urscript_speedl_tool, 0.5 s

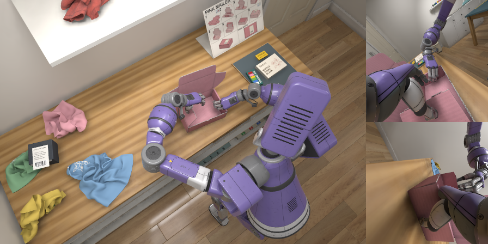R 224 1366 704, -47 80 37, -76 -16 -63, 15, tips 19 32 123, 21 63 125, 4 60 124, -12 61 121. L 84 1247 623, 11 99 6, -85 13 -52, 71, tips 14 -4 124, 21 -89 125, 4 -89 125, -13 -90 121. Base. Camera 2212, 2 92 40, 100 -2 0

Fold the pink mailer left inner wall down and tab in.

speedl(in_tool([0.000, 0.000, 0.000, 0.00, 0.00, 0.00]), a=5) # right
rq_move(241) # right
set_thumb([0.002, 0.013, -0.004]) # right
set_index([0.000, -0.012, -0.003]) # right
set_middle([0.000, -0.003, -0.001]) # right
set_ring([-0.002, -0.005, 0.002]) # right
speedl(in_tool([0.018, 0.098, -0.096, -0.04, 0.00, 0.00]), a=5) # left
rq_move(76) # left
set_thumb([0.002, 0.001, 0.000]) # left
set_index([0.000, 0.000, 0.000]) # left
set_middle([0.000, 0.000, 0.000]) # left
set_ring([0.000, 0.000, 0.000]) # left
set_base([0.000, 0.000, 0.000])
